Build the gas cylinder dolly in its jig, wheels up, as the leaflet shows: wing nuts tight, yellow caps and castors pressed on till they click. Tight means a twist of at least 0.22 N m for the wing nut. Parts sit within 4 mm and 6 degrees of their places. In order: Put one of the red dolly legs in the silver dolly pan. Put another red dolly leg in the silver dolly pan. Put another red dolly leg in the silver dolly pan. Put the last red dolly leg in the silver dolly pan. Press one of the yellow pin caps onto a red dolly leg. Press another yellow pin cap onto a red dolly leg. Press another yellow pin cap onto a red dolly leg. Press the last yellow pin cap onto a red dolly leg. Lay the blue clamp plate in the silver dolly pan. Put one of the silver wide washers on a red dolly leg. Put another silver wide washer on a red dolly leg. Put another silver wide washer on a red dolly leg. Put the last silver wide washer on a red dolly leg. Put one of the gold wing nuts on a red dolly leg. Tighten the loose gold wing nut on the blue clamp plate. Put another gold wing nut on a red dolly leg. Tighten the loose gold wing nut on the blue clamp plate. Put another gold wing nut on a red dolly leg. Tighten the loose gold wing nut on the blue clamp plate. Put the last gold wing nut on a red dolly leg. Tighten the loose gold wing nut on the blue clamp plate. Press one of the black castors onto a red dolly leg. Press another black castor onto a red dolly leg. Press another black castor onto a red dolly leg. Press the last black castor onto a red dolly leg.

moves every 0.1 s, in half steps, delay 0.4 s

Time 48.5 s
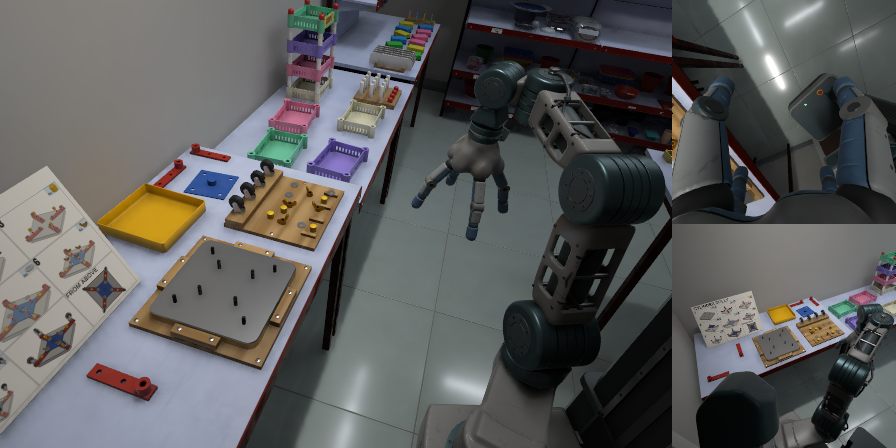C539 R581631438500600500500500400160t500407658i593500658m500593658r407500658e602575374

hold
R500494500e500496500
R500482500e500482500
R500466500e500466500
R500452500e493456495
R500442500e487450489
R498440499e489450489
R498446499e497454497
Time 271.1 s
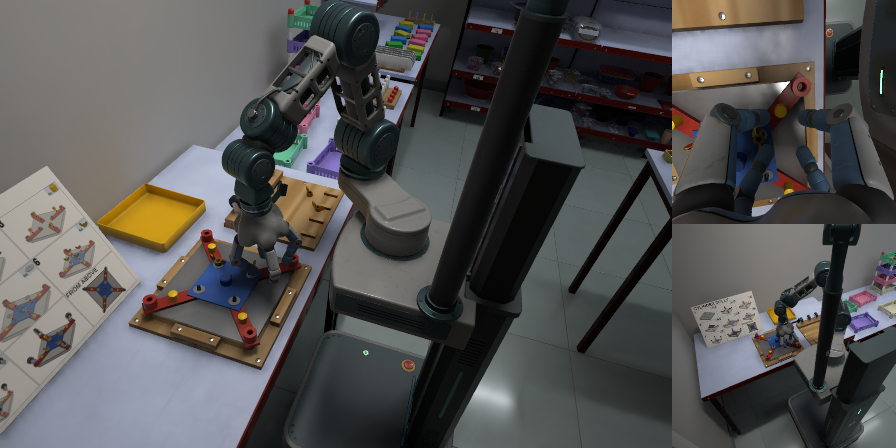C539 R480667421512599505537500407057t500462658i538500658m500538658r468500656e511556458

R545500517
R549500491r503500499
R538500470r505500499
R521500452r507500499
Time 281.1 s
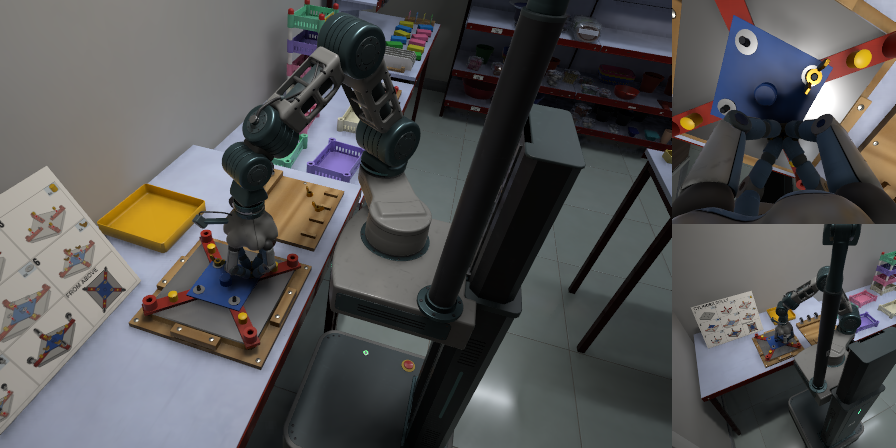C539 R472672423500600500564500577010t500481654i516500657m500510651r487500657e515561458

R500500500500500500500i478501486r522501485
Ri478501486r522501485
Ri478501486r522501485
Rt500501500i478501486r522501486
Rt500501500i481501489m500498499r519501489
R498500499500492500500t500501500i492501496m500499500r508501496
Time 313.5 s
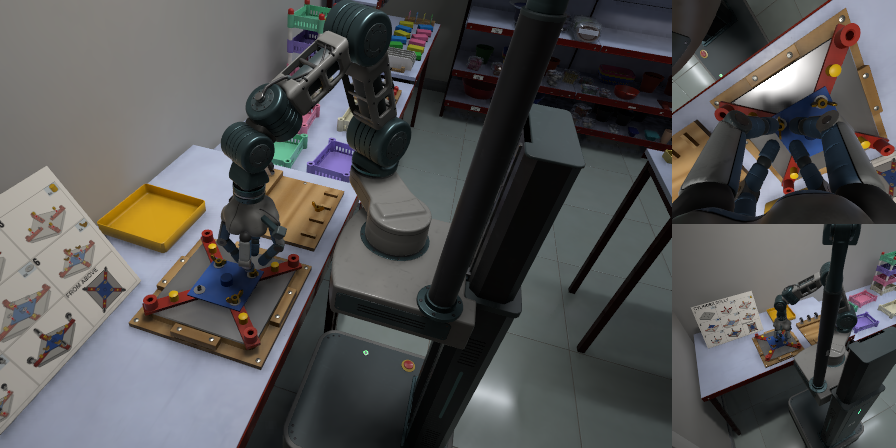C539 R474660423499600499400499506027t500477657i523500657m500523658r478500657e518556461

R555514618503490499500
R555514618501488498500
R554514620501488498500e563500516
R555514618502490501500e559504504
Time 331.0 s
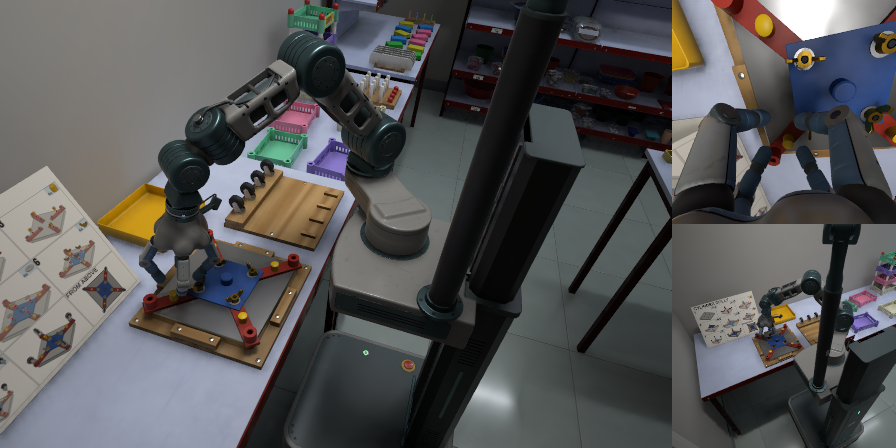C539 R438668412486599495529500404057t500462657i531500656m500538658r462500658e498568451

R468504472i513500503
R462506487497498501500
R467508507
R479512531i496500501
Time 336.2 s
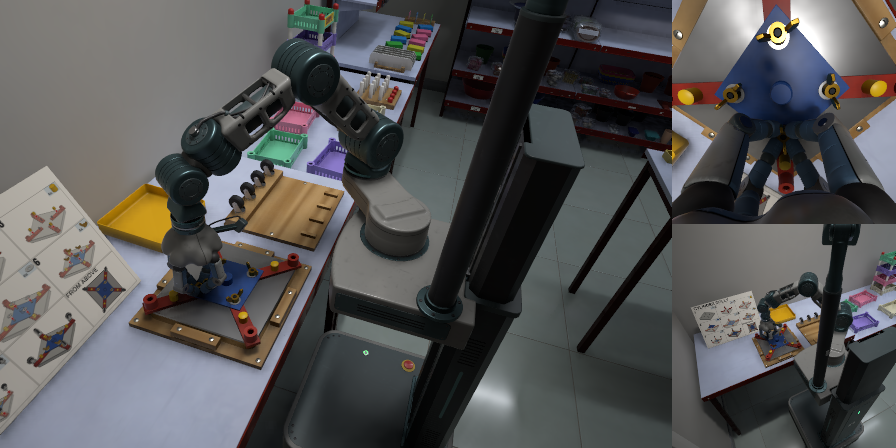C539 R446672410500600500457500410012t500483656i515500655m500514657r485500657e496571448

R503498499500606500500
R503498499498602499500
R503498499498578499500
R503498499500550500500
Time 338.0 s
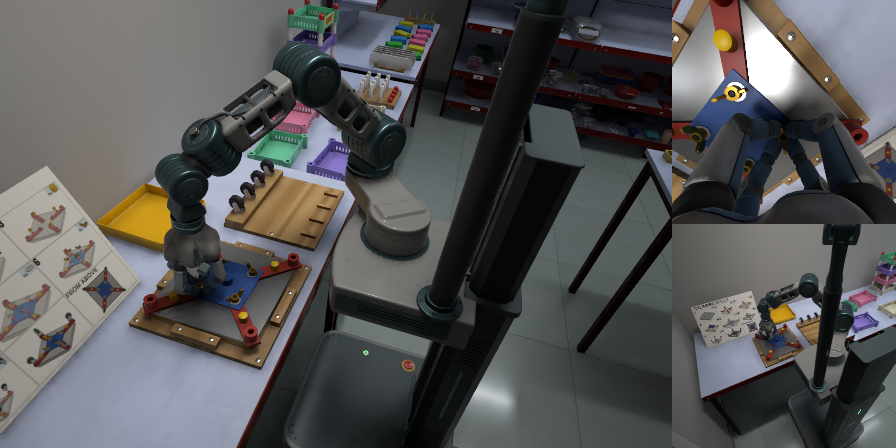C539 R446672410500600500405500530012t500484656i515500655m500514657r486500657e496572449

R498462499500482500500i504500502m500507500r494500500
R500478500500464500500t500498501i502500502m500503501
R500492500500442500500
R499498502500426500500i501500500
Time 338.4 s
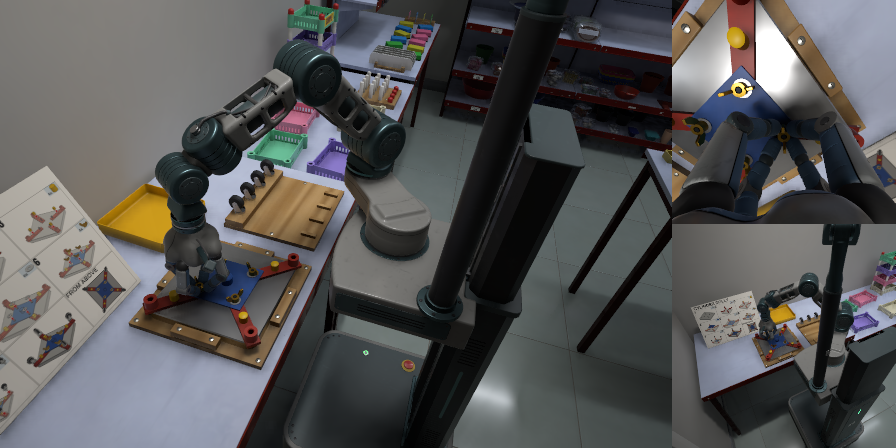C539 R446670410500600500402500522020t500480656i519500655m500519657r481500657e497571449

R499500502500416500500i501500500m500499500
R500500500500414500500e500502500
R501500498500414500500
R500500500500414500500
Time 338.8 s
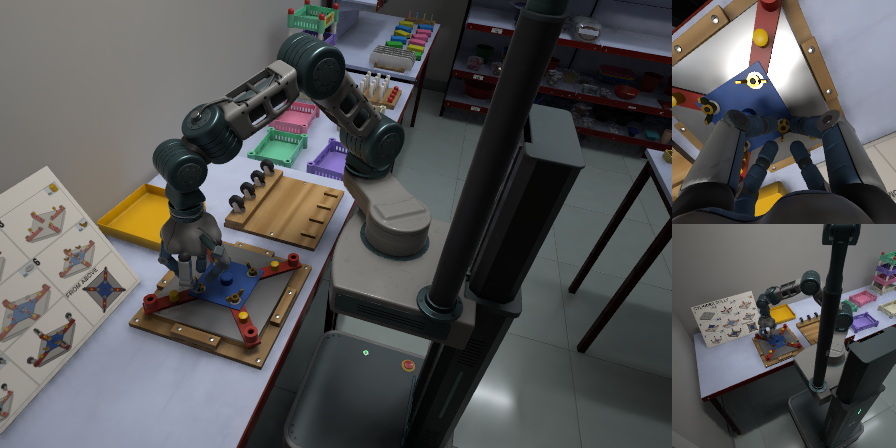C539 R446665410500600500400500498030t500476657i524500657m500525658r475500657e498569450

R500500500502414501500
R500500500500414500500
R500500500500414500500
R500500500500414500500e502502501
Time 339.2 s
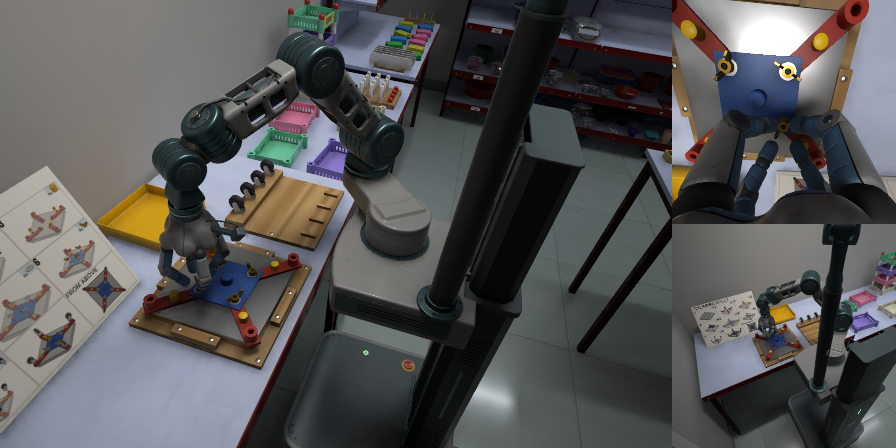C539 R446665410500600499419500442030t500476658i524500657m500525658r475500657e498568450

R500500500499414502500
R502500501499416502500
R500500500500416500500
R500500500502414501500
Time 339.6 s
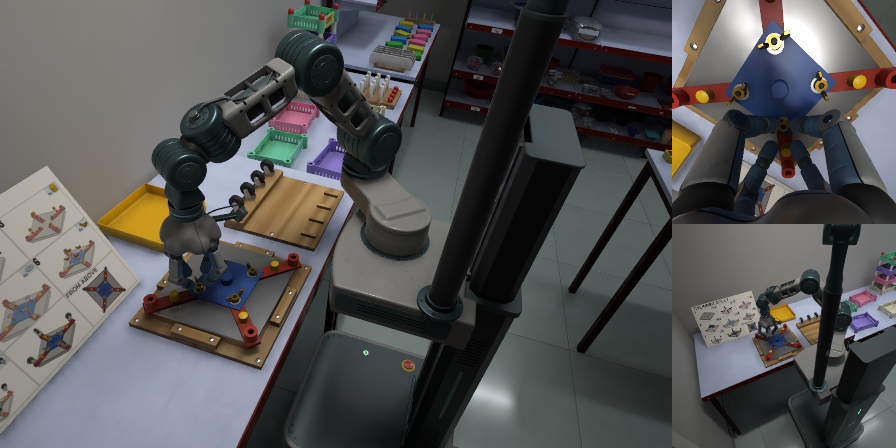C539 R446665410500600500468500405030t500476658i524500657m500524658r475500657e497568450

R500500500502414501500
R500500500500414500500
R500500500500416500500e502502501
R500500500500418500500
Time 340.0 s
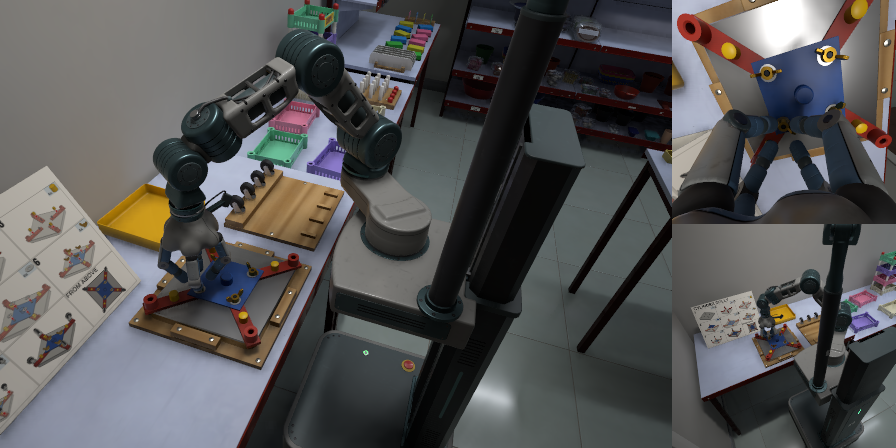C539 R446665410500600499528499404030t500476658i524500657m500524658r475500657e497567450

R502504501500432500500
R500514500500452500500
R500530500500474500500
R500540500
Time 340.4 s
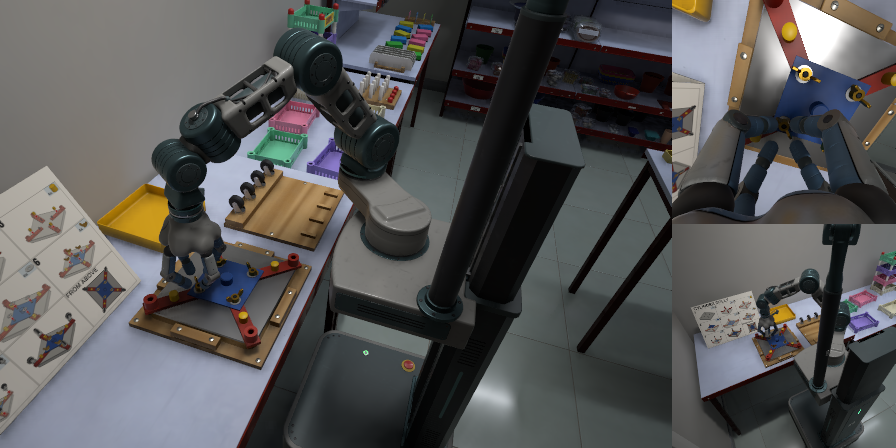C539 R446665410500600500578500437030t500476658i524500657m500524658r475500657e497567450

R500530500
R500512500
hold
R500500500
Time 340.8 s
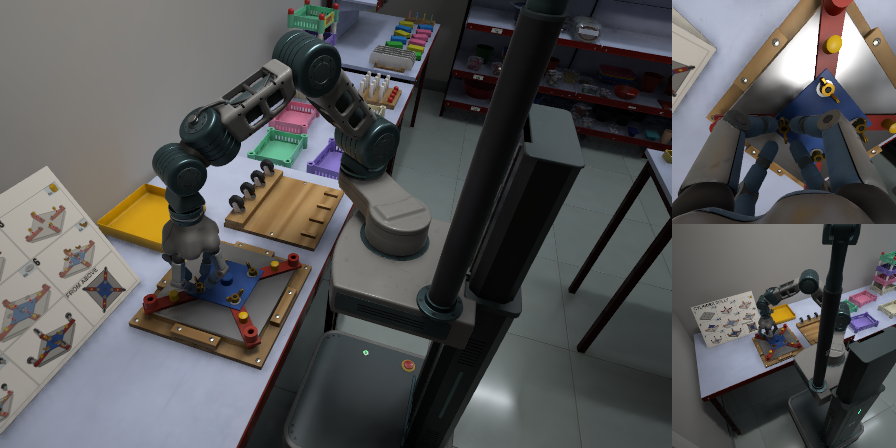C539 R446668410500600500595500470030t500476658i524500657m500524658r475500657e496568449

hold
hold
Rt500505500i496500500m500494500r504500500
hold
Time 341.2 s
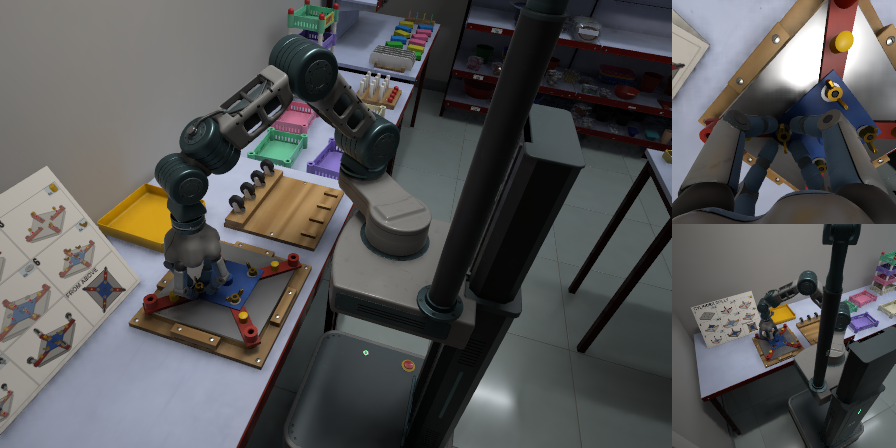C539 R446672410500600500596500470030t500476658i524500657m500524658r475500657e495569448

Rt500505500i496500500m500494500r504500500
Rt500505500i496500500m500494500r504500500
Rt500505500i496500500m500494500r504500500
Rt500505500i496500500m500499499r504500500
Rt500500499i495500500r505500500
Ri495500500
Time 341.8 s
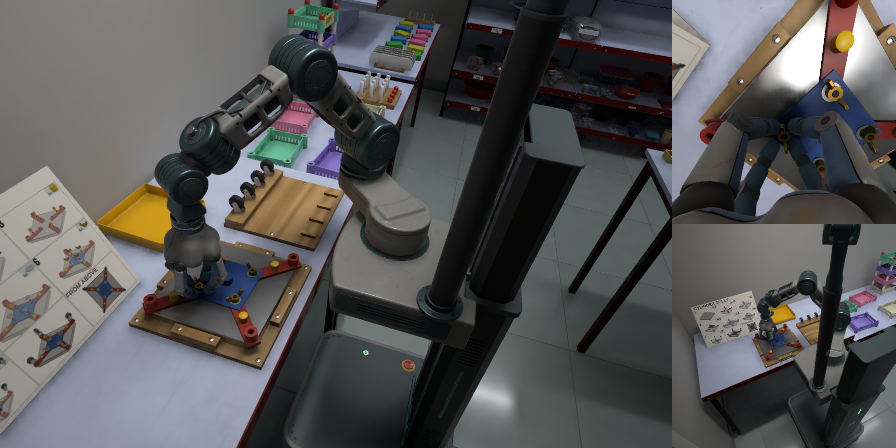C539 R446672410500600500595500470020t500480658i521500657m500519658r479500657e494569448

Ri501500500r505500500
Rt500504499i495500498m500495498r503500498
Rt500510496i487500493m500486494r512500494
Rt500512495i482500491m500483492r515500491
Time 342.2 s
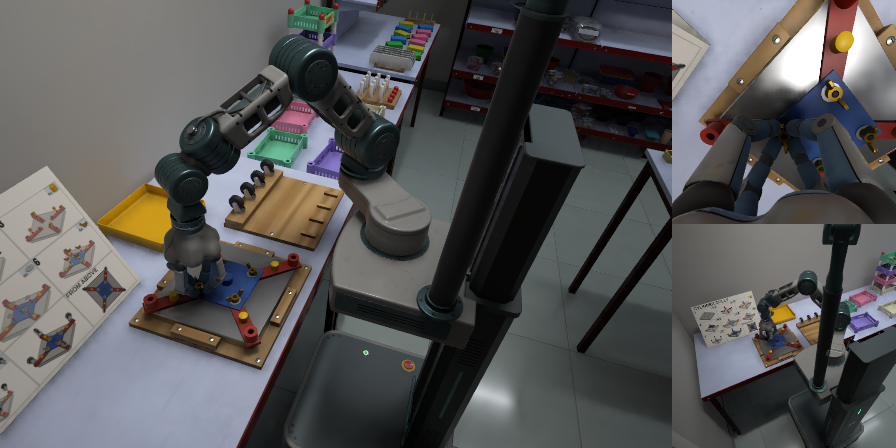C539 R446672410500600500595500470016t500483658i517500658m500518658r483500657e494569448

R500500500500506500500i483500491
R501500498500540500500m500486493
R501498498500578500500e506506502
R500498500500598500500i483500490m500485492r515500491
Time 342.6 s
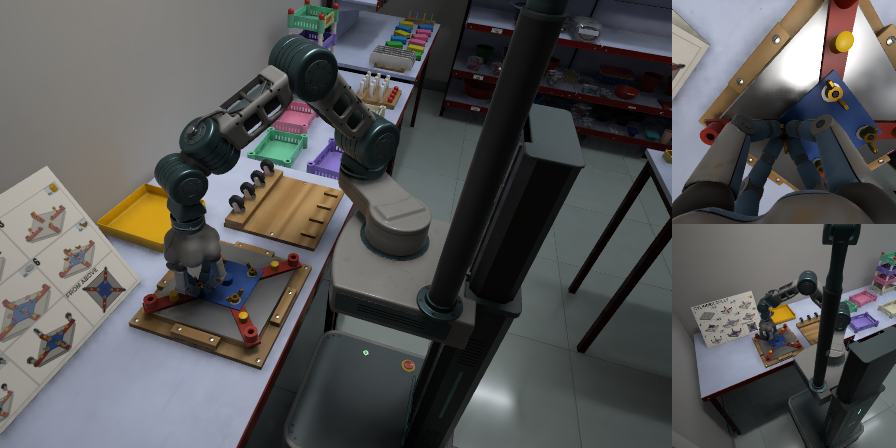C539 R446672410500600500595500470013t500484657i516500658m500516657r485500657e494569448

R500498500500602500500t500512494i481500489m500483491r517500490
R501500498500602500500t500514493i479500487m500481489r520500488
R501498498500604500500i478500487m500480489
R501498498500604500500
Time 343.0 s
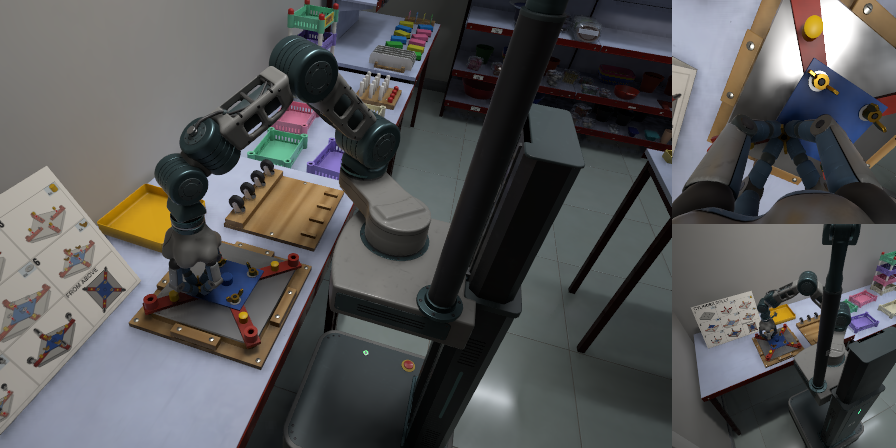C539 R446672410500600500579500438012t500484657i515500657m500515657r486500657e495570448

R501498498500602500500t500514492r521499487e506504502
R501498498500602500500
R501498498498598499500
R501498498498578499500
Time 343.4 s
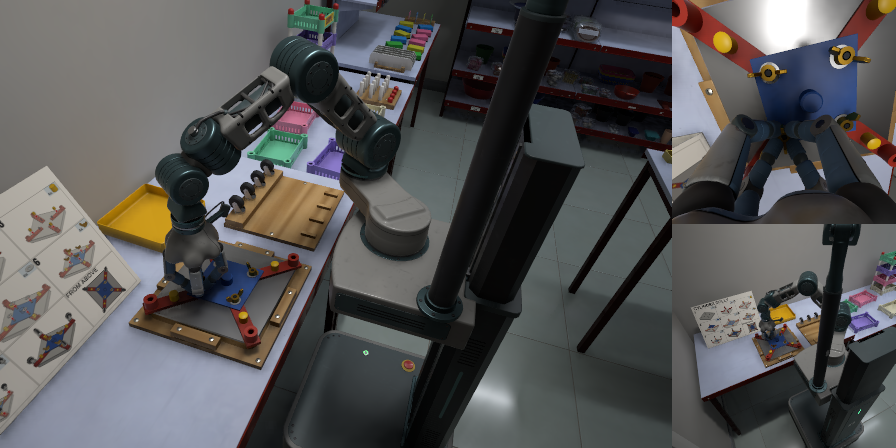C539 R446672410500600500517500401011t500485657i515500657m500515657r486500657e495570448

R501498498500552500500
R501498498500526500500
hold
hold
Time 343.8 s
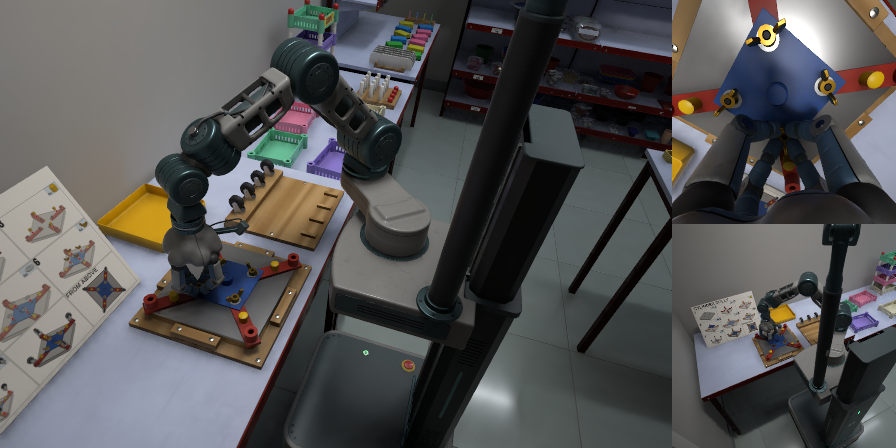C539 R446672410500600500449500414011t500485657i515500657m500515657r486500657e495571448

R501498498500538500500e504508500
R501498498500578500500
R501498498500596500500t500514493i478499487m500481489r521499487
R501498498500598500500i478499487r521499487
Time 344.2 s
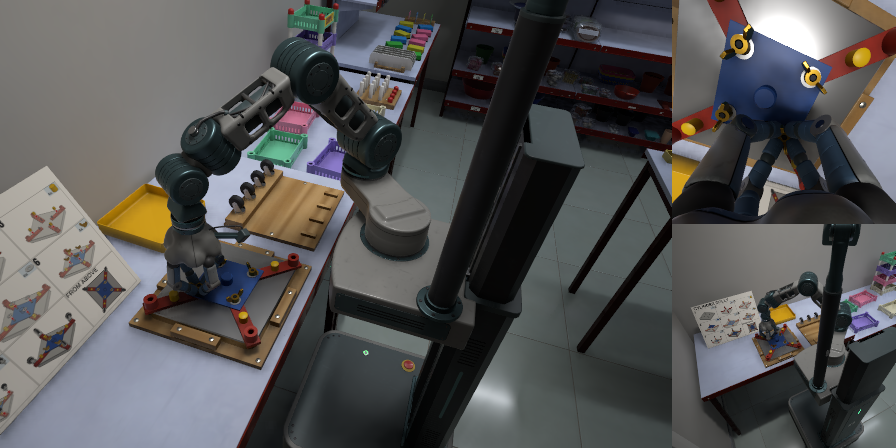C539 R446672410500600500435500424011t500485657i515500657m500515657r486500657e495570448

R501498498500598500500i478499487r521499487
R501498498498594499500i478499487r521499487
R501498498498574499500i478499487r521499487
R500498500500552500500i478498487r521498487e504508501
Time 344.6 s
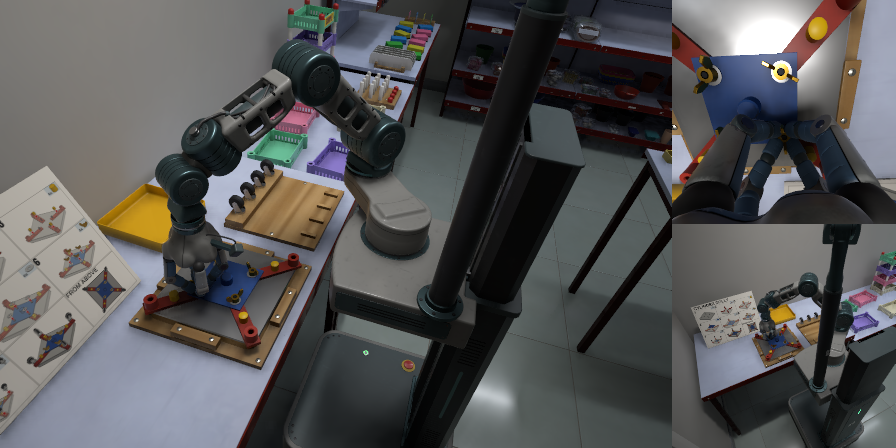C539 R446672410500600500406500466011t500485657i515500657m500515657r486500657e496571448

R500498500500526500500i478498487r521498487
Rt500509495i484498491m500487493r515498491
Ri484498491r515498491
R500498500500500500500i484498491r515498491
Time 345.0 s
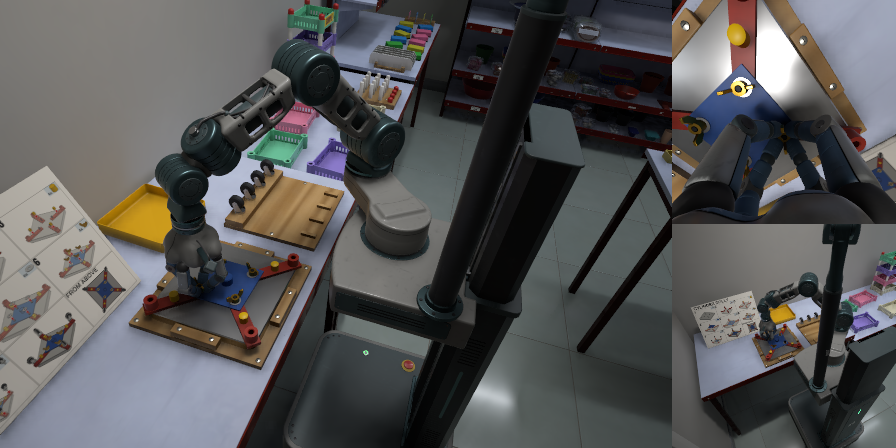C539 R446672410500600500403500525011t500485657i515500657m500515657r486500657e496571448

Ri484498491r515498491
R500498500500522500500t500509496i484498491r515498491
R500498500500558500500i484498491r515498491
R500498500500586500500i484498491r515498491
R500498500500596500500t500510495i483498491m500486493r516498491
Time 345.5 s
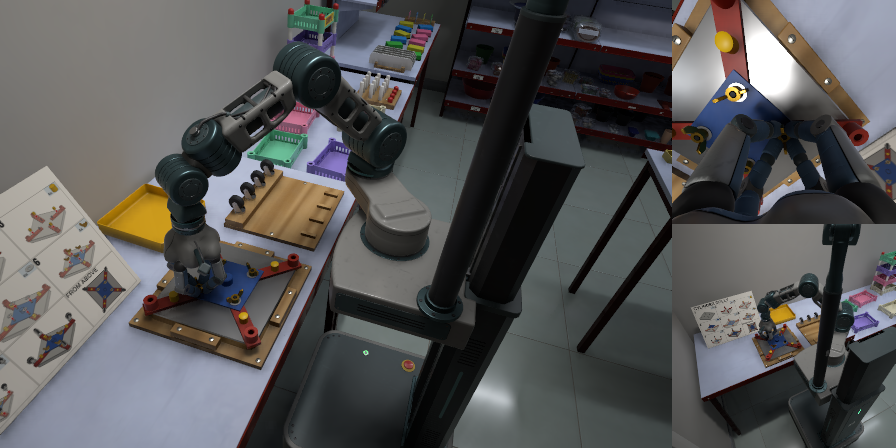C539 R446672410500600500405500532012t500485657i515500657m500515657r485500657e496572449

R500498500500598500500t500512494i481498489m500484491r519498489
R500498500500598500500t500513493i479498487m500482490r521498488
R500498500500598500500t500514493i478498486m500481489r522498487e506504502
R500498500500598500500i478498486r521498487
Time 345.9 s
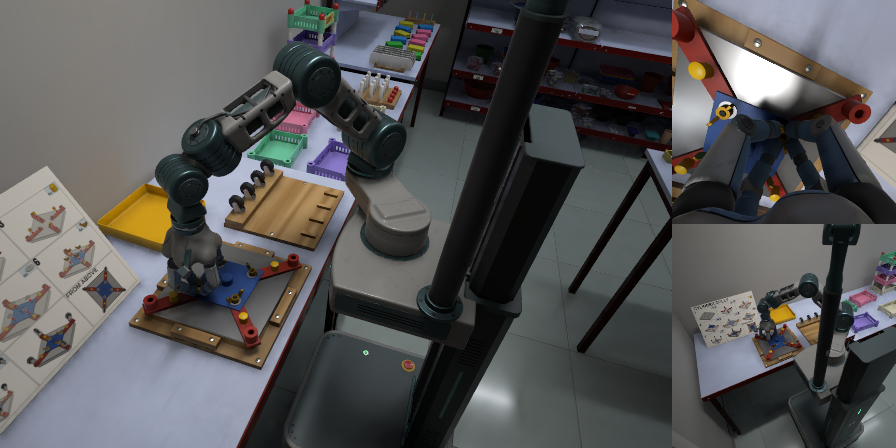C539 R446672410500600500427500569012t500484657i515500657m500515657r485500656e496572449

R500496500500598500500i478498487r521498487
R500496500500598500500i478498487r521498487
R500496500500586500500i478497487r522498487e506504502
R500496500500564500500i478497487r522497487
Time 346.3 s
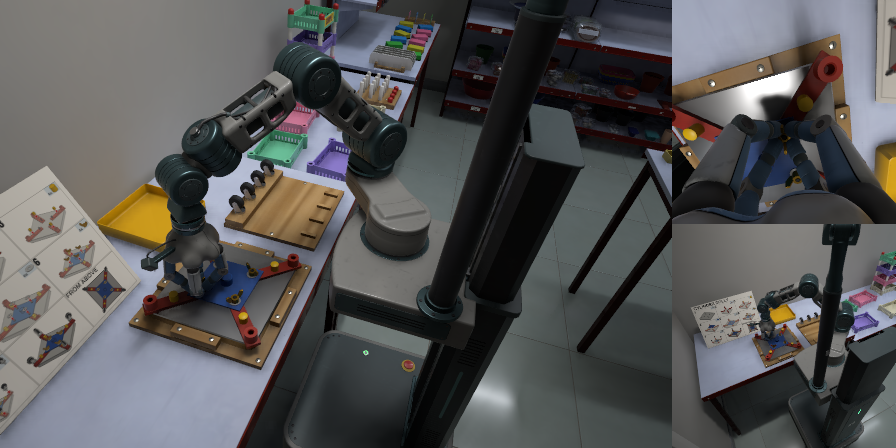C539 R446672410500600500489500599011t500485657i515500657m500515657r485500656e496573449

R500496500500538500500i478497486r522497487
R500498500500516500500t500511495i481497489m500484492r518497490
Rt500509496i484497491m500488494r515497492
Ri484497491r515497492
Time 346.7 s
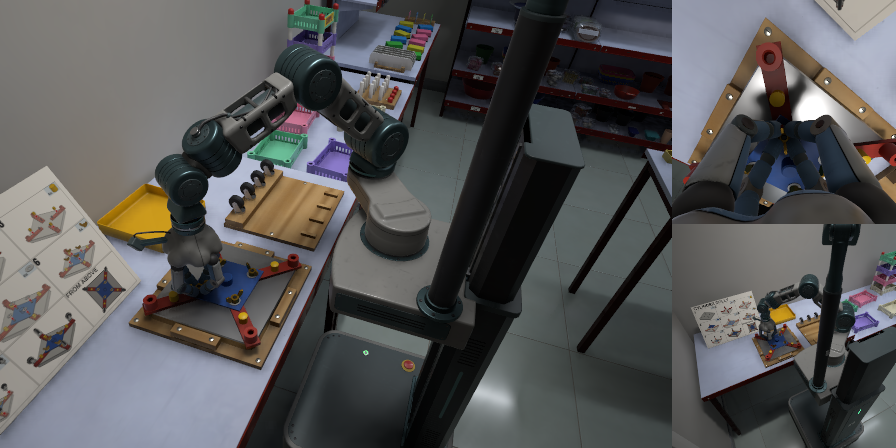C539 R446672410500600500550500586011t500485657i515500657m500515657r485500656e497573449

R502498501500500500500i484497491r516497491
R502498501500498500500t500507497i488498494m500490496r512498494
R500498500500490500500t500502499i496499498m500497499r504499498
R500498500500480500500t500499500i501500500m500501500r499500500
R500498500500484500500t500497500i503500500m500503500r497500500
R500494500t500495500i505500500m500505500r495500500
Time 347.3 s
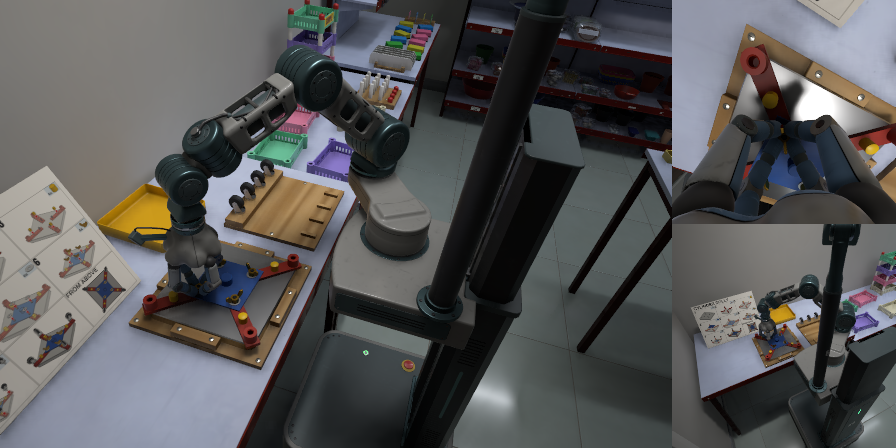C539 R446672410500600500560500580012t500485657i515500657m500515657r485500657e497574449

R502476501t500492500i508500500m500508500r491500500
R502460501500498500500t500494500m500506500r493500500
R500464500500482500500i504500500
R499480502500462500500
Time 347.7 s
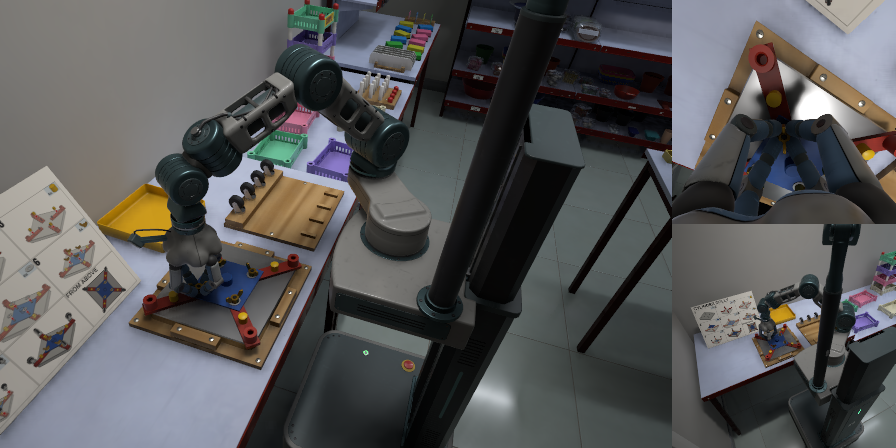C539 R446672410500600500552500585016t500483658i517500658m500517658r483500657e497573449

R500492500500440500500
R500498500500424500500e500502500
R500500500500416500500
R500500500500416500500
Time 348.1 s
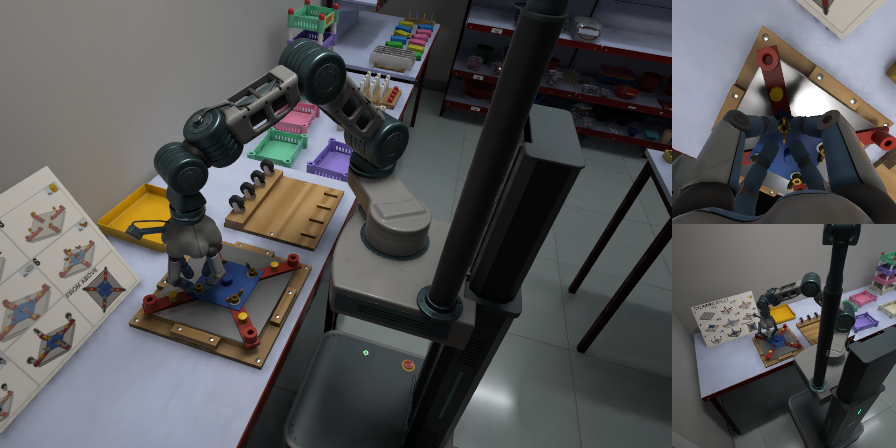C539 R446666410500600500548500588029t500476657i524500658m500524658r476500657e499571450

R500500500500414500500
R500500500500414500500
R500500500500414500500
R500500500500414500500e500500500
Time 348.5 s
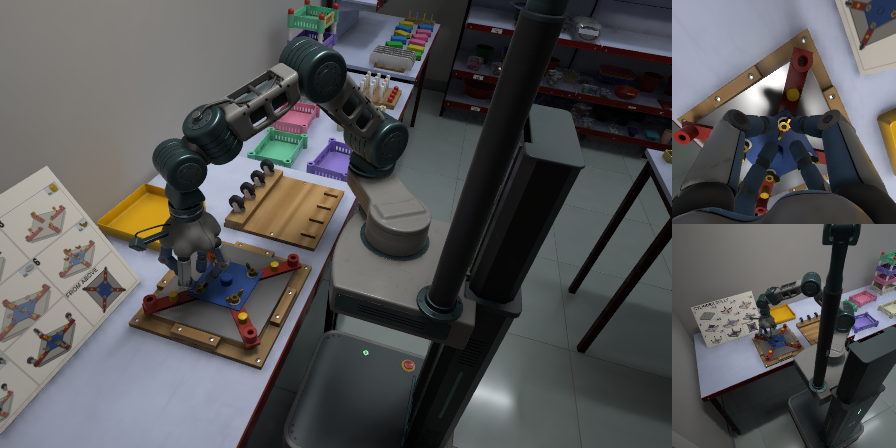C539 R446665410500600500500500600030t500476657i524500657m500524658r475500657e499570450

R500500500500414500500
R500500500500414500500
R500500500500414500500
R500500500500414500500
